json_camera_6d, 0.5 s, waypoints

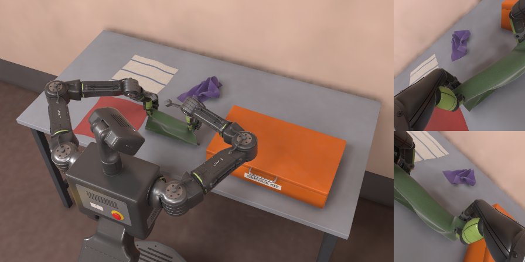R -21 -20 1990, -7 74 67, 31 -62 72, 0, tips 18 34 123, 21 50 125, 3 44 124, -12 47 122, -28 85 110. L -203 -82 2054, 2 77 64, -50 56 -66, 1, tips 20 -37 124, 22 -55 125, 4 -49 127, -13 -47 122, -28 -49 109. Base. Camera 1562, -2 -67 -74
{"right": {"position": [-0.021, -0.020, 1.990], "rotation": [-0.947, -0.260, 0.187, 0.313, -0.622, 0.718], "gripper": 0.000, "thumb": [0.018, 0.034, 0.123], "index": [0.021, 0.050, 0.125], "middle": [0.003, 0.044, 0.124], "ring": [-0.012, 0.047, 0.122], "little": [-0.028, 0.085, 0.110]}, "left": {"position": [-0.203, -0.082, 2.054], "rotation": [0.863, 0.305, -0.402, -0.505, 0.559, -0.658], "gripper": 0.001, "thumb": [0.020, -0.037, 0.124], "index": [0.022, -0.055, 0.125], "middle": [0.004, -0.049, 0.127], "ring": [-0.013, -0.047, 0.122], "little": [-0.028, -0.049, 0.109]}, "base": [0.000, 0.000, 0.000]}

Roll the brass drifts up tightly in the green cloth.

{"right": {"position": [-0.035, 0.017, 1.990], "rotation": [-0.945, -0.274, 0.178, 0.309, -0.571, 0.760], "gripper": 0.000, "thumb": [0.020, 0.065, 0.108], "index": [0.018, 0.027, 0.114], "middle": [0.005, 0.037, 0.119], "ring": [-0.012, 0.048, 0.122], "little": [-0.028, 0.086, 0.110]}, "left": {"position": [-0.213, -0.042, 2.052], "rotation": [0.864, 0.296, -0.407, -0.504, 0.510, -0.697], "gripper": 0.000, "thumb": [0.021, -0.072, 0.105], "index": [0.020, -0.037, 0.116], "middle": [0.005, -0.035, 0.119], "ring": [-0.013, -0.047, 0.122], "little": [-0.028, -0.049, 0.109]}, "base": [0.000, 0.000, 0.000]}
